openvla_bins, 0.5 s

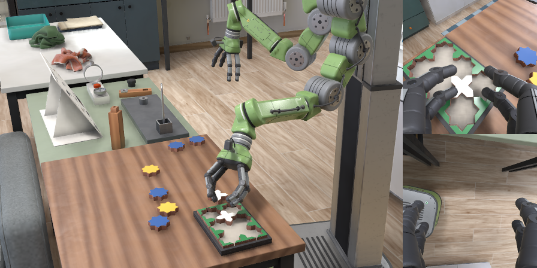R 98 -259 2338, -17 87 45, -41 -48 77, 126, tips 18 -74 147, 18 74 147, -18 74 147, -18 -74 147. L 56 170 1518, -32 89 -32, -89 -17 44, 38, tips 18 27 146, 18 -26 146, -18 -26 146, -18 27 146. Base. Camera 852, -3 -91 -41

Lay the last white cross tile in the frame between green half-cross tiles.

128 128 128 128 128 128 255 128 128 128 128 128 128 128 128 128 128 128 128 117 99 197 123 173 151 83 128 132 129 128 121 130 128 122 129 128 134 129 128 128 128
